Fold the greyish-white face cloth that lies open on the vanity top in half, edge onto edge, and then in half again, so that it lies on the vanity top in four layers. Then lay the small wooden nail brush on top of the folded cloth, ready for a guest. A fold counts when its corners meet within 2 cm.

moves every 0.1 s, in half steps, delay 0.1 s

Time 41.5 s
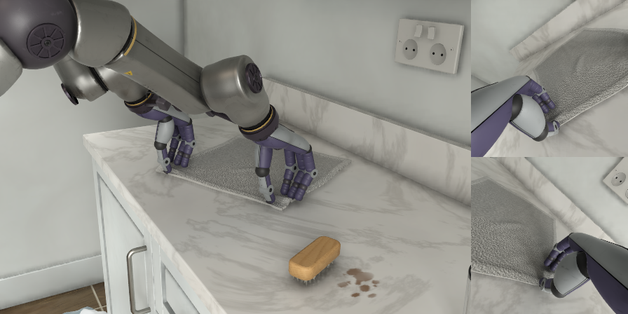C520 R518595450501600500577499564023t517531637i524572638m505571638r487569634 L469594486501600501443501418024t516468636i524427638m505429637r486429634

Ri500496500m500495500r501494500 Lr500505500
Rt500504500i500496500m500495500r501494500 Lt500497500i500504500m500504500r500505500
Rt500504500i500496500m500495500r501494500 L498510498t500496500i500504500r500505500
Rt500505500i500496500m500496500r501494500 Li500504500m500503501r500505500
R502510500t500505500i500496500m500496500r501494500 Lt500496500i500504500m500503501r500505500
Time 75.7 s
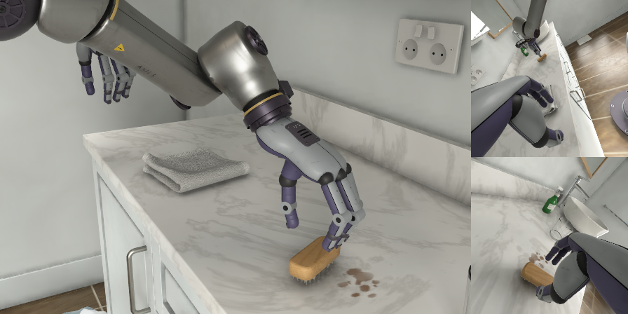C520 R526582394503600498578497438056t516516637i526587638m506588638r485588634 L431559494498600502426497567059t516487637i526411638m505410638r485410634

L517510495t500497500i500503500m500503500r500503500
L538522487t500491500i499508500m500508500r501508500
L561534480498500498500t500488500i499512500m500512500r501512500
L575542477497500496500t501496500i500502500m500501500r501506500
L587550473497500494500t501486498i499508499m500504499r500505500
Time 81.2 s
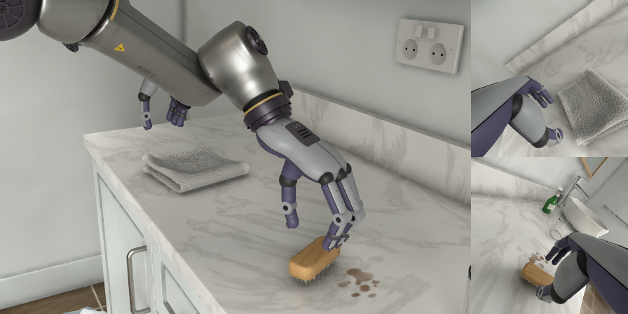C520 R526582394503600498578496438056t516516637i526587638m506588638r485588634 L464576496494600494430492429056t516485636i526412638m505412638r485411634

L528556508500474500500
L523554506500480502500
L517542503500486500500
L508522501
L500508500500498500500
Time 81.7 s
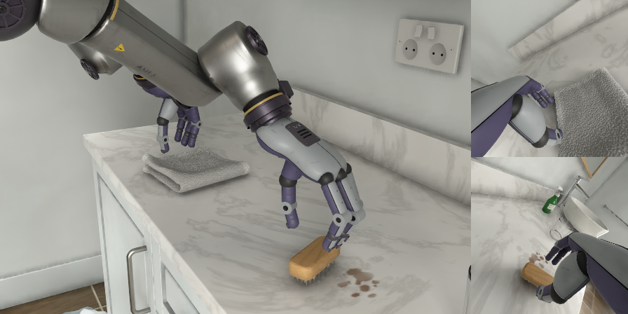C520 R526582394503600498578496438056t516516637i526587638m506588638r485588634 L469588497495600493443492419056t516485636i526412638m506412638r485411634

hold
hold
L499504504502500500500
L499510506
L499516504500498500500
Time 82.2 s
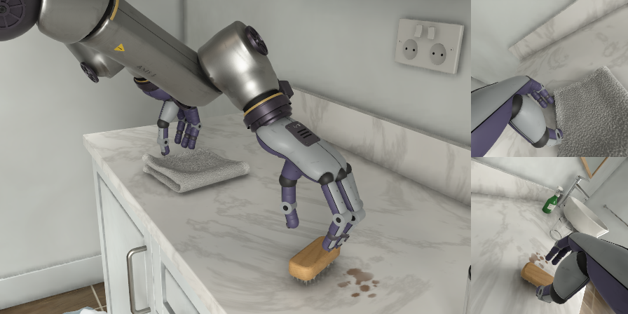C520 R526582394503600498578496438056t516516637i526587638m505588638r485588634 L469589498495600494443492418056t516485636i526412638m505412638r485411634

L498516500
L498514500
L500510500
L502506500
L500504500t500503500i500497500m500497500r500498500
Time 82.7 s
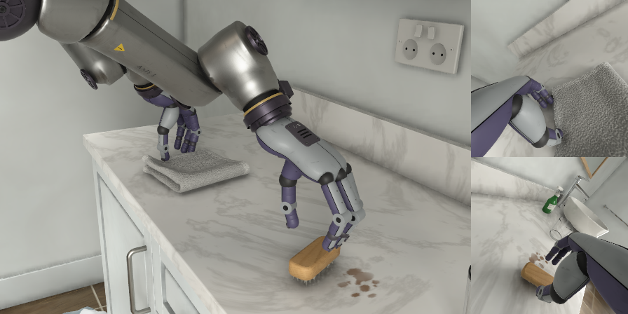C520 R526582394503600498578496438056t516516637i526587638m505588638r485588634 L469592498495600494444492418056t516485636i526412638m506412638r485411634

L498502498t500504501i500497501
L497502496t500504501i500496501
L497500494t500507500i501494500m500497500r500496500
L497500494m500498500r500498500
L497502494t500509500i501492500m500495500r500495500
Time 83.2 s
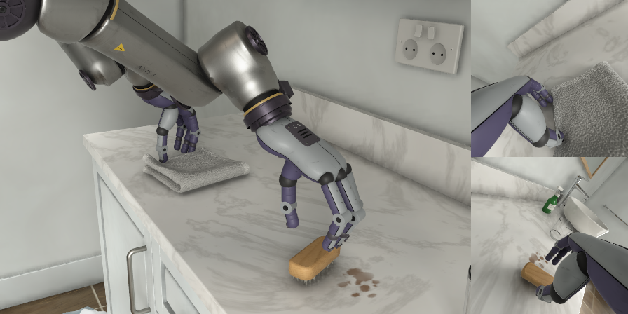C520 R526582394503600498578496438056t516516637i526587638m506588638r485588634 L468592497495600494444492418066t516490637i526407638m505408638r484407634

L497500494i500495500m500497500r500497500
L497494494t501509500i501492500m500494500r499494500
L497488496t501507499
L498478500t501507499i501493499m500495500r500495500
L500472500t500502500i500499500
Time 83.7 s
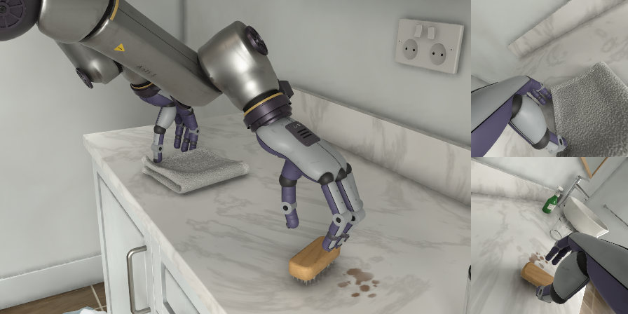C520 R526582394503600498578497438056t516516637i526587638m505588638r485588634 L467590496495600494444492418085t517501636i527397638m505401638r484401634

L500470500t500498500i500502500
L500474500t499496500
L500484500
Li500501500
hold
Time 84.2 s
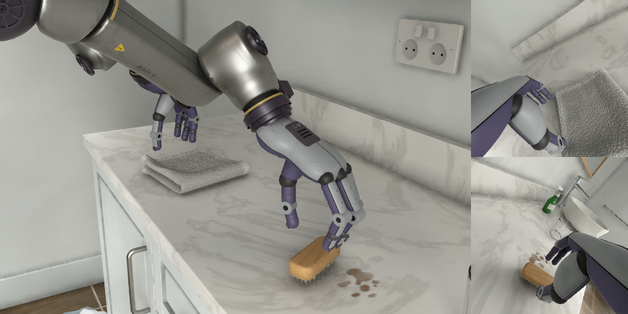C520 R526582394503600498578496438056t516516637i526587638m506588638r485588634 L467585496495600494444492418082t516498636i527399638m505400638r484399634

hold
R500514500 L495482505t500499500i500501500m500501500r500501500
R502528500 L486460513
R502540500 L471440523i500501500
R502544500500498500500 L457430532500502500500
R500540500 L438434541502504498500
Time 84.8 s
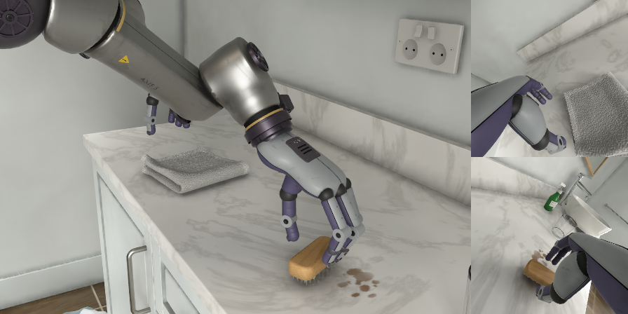C520 R526590394503600498578497438056t516516637i526587638m506588638r485588634 L461573500496600494443492418080t516497636i527400638m505400638r484400634

R500530500t500503500i500497500m500497500r500497500 L423450547504506497500
R500518500t500506500i500495500m500495500r500495500 L413464551506506497500
Rm500495500 L413472551505506495500
Rt500505500i500496500m500495500r500495500 L415474551503506495500
Rt500504500i500496500m500495500r500495500 L421476546504508497500
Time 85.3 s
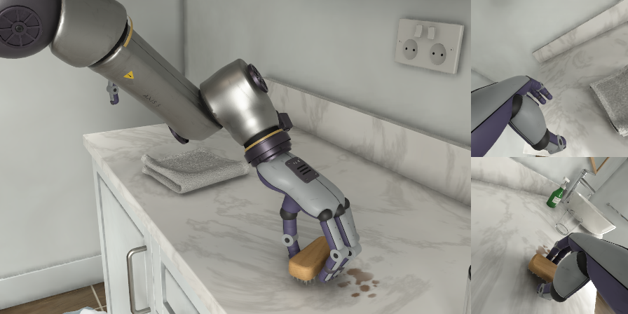C520 R526594394503600498578497438045t517521637i525583638m506583638r485583634 L439563514499600498439498421080t516497636i527400638m506400638r484400634

Rt500504500i500496500m500495500r500495500 L437482535504506499500
Rt500504500i500496500m500495500r500495500 L458488525
Rt500505500i500496500m500495500r500495500 L480492514502500500500
Rt500505500i500496500m500495500r500495500
Rt500502500i500496500m500495500r500495500 L500500500500500500500
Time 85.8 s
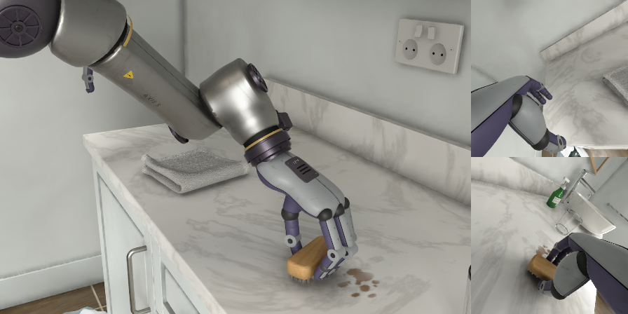C520 R526594394503600498578497438033t517526637i525577638m506576638r486575634 L429559520500600500436500423080t516497636i527400638m505400638r484400634

Ri500501500m500499499r500499500
Rt500506499i500499500r500499500
Rt500511497i500498499m500499499r500499500
R500498502t500513497i500495499m500497499
R495484509t500511497m500496499r500497499
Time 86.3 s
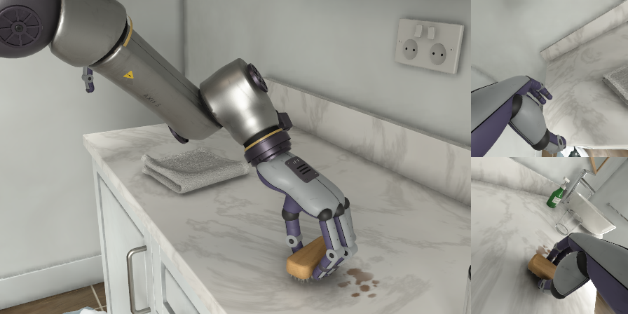C520 R526594394503600498578497438031t517528637i525577638m505576638r486574634 L429560520500600500436500423080t516497636i527400638m505400638r484400634

R491468518498498500500i499494499m500495499
R480466536498488500500
R471476556500476500500t499510498
R465484569500468500500
R462488575500466500500
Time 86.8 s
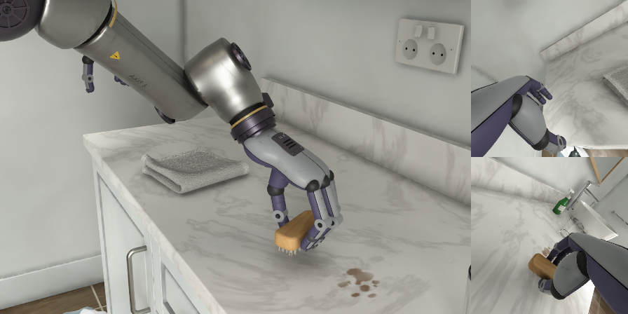C520 R520587406503600498587496451031t517528637i525576638m506575638r486574634 L429560520500600500436500423080t516497636i527400638m505400638r484400634

R462490575500464500500
R465492567500464502500
R468492560502464502500
R471492558502464500500
R473494557500464500500
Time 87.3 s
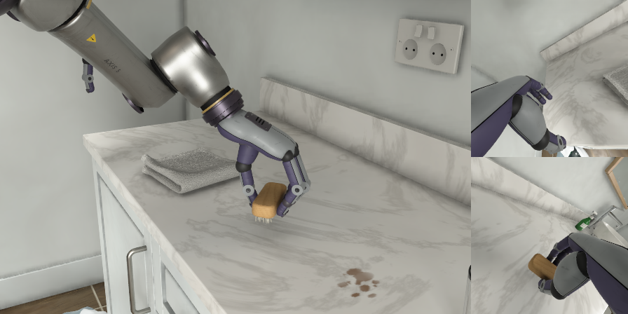C520 R511585424504600499598496483031t517528637i525576638m505575638r486574634 L429560520500600500436500423080t516497636i527400638m505400638r484400634

R471494560500464500500
R471494560500464500500
R471494560502464502500
R471494560502464502500
R471494558500466500500
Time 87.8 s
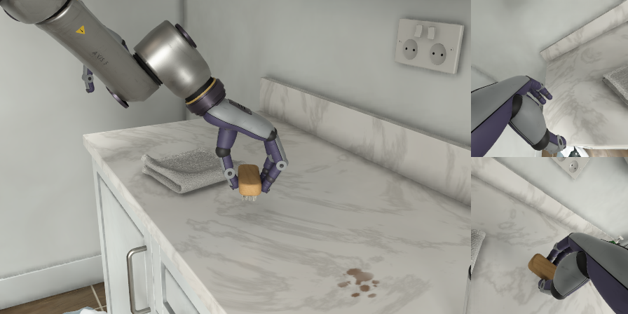C520 R503583440503600500599497517031t517528637i525576638m506575638r486574634 L429560520500600500436500423080t516497636i527400638m506400638r484400634

R470494560500466500500
R468494562500464500500
R461496571502468500500
R453498585502474500500
R450498590500478500500
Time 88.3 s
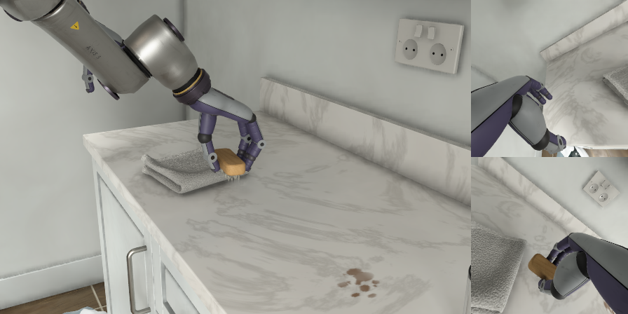C520 R493582459503600501589497545031t517528637i525576638m506575638r486574634 L429560520500600500436500423080t516497636i527400638m506400638r484400634

R450500588500478502500
R449500586500478500500
R453504581502478500500
R462518563502486500500
R475530545500494500500
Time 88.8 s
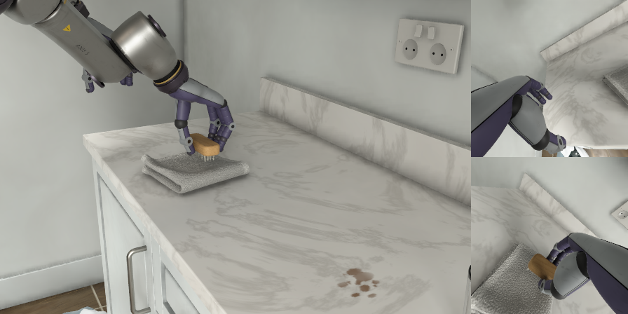C520 R480584480503600502579497561031t517528637i525576638m506575638r486574634 L429560520500600500436500423080t516497636i527400638m505400638r484400634

R486532525
R495528509
R500518500
hold
hold
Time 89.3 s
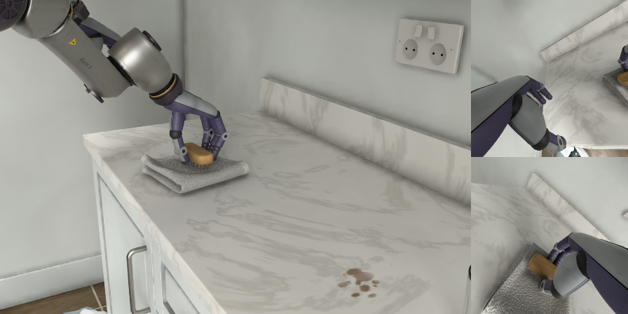C520 R478590483503600502579497561031t517528637i525576638m505575638r486574634 L429560520500600500436500423080t516497636i527400638m506400638r484400634

hold
Rt499508498i500496499m500498499r500499500
R500498500t500503500i500499500m500499500
R500496500t500499500i500501500m500501500r500501500
Rt500499500i500501500m500501500r500501500
R500496500t500498500i500502500m500502500r500502500
R500496500t500498500i500503500m500503500r500503500
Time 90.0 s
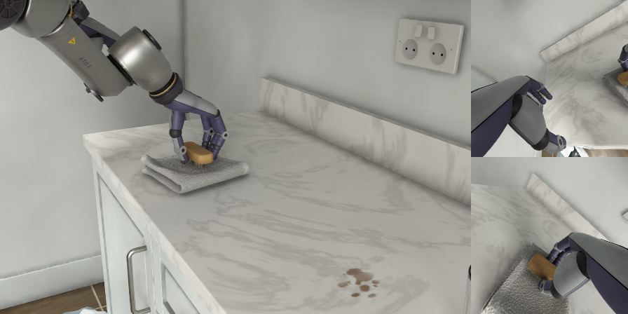C520 R478589483503600502579497561034t517526637i525577638m506576638r486575634 L429560520500600500436500423080t516497636i527400638m506400638r484400634

R500494500t500494500i501506500m500507500r499507500
R500492500t500498500i500502500m500503500r500505500
R500478500t500494500i501506500m500506500r499508500
R500464498t500490500i501510500m500510500r499511500
R496448488t500485500i501516500m500515500r499514500
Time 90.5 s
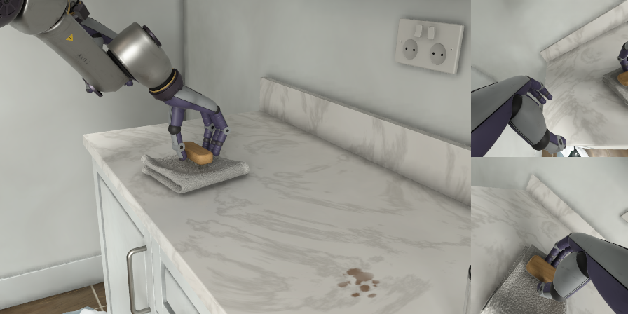C520 R478585483503600502579497561046t517520637i525583638m505583638r485583634 L429560520500600500436500423080t516497636i527400638m506400638r484400634

R494440475t500482500i502518500m500517500r499516500
R489444449t500485500i501514500m500515500r499515500
R483458426
R481468412
R481472410
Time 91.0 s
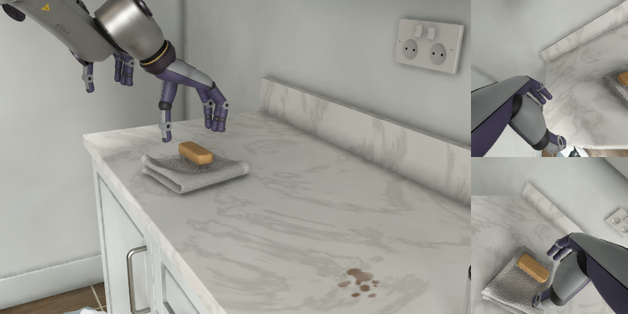C520 R475572471503600502579496561089t517499637i527604638m506604638r483604634 L429560520500600500436500423080t516497636i527400638m506400638r484400634

R480474408
R478474408
R480476416
R483476422
R488482439
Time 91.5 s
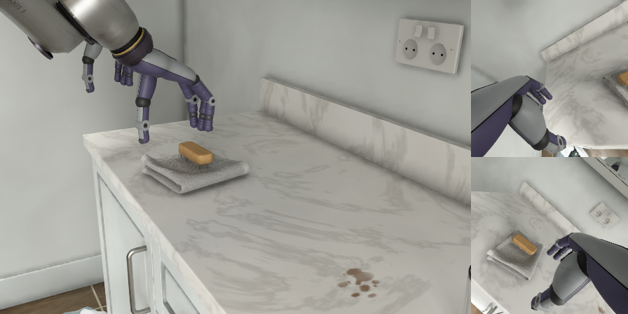C520 R470565447503600502579496561090t517498637i527605638m506605638r483605634 L429560520500600500436500423080t516497636i527400638m506400638r484400634

R491488459
R497496480
hold
hold
hold
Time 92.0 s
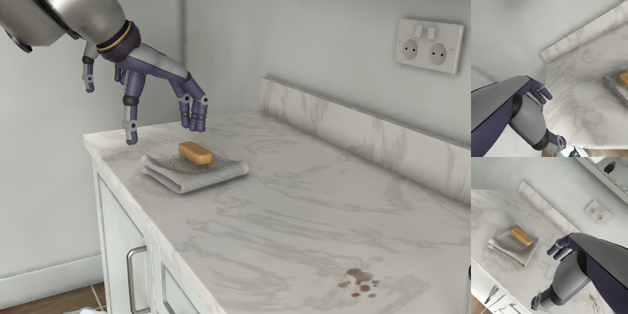C520 R469562439503600502579497561090t517498637i527605638m505605638r483605634 L429560520500600500436500423080t516497636i527400638m506400638r484400634

hold
hold
hold
hold
hold
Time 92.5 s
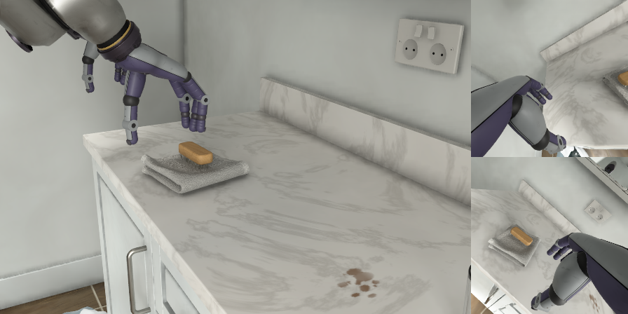C520 R469562439503600502579497561090t517498637i527605638m506605638r483605634 L429560520500600500436500423080t516497636i527400638m505400638r484400634

hold
hold
hold
hold
hold
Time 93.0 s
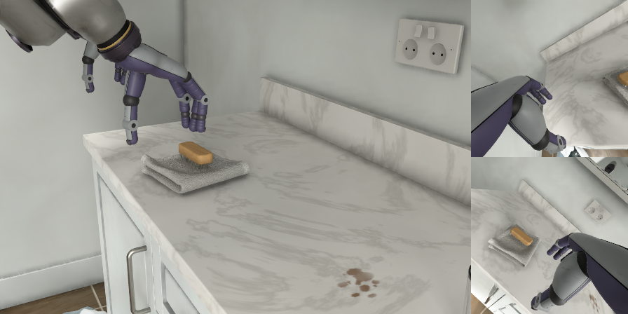C520 R469562439503600502579497561090t517498637i527605638m505605638r483605634 L429560520500600500436500423080t516497636i527400638m505400638r484400634

done
